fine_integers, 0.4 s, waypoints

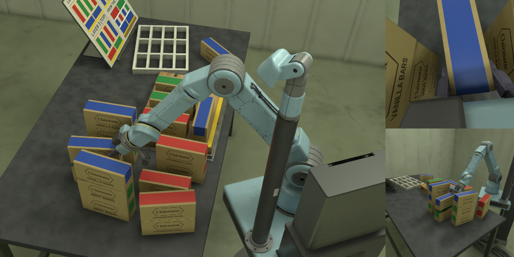R 344 568 881, 26 65 -71, 93 -36 1, 57. Base. Camera -735 663 2072, 66 -24 -71, -31 -95 3
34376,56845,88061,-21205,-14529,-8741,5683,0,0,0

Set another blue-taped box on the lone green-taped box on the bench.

34380,56857,87042,-21154,-14515,-8835,4747,-4,-1,-1
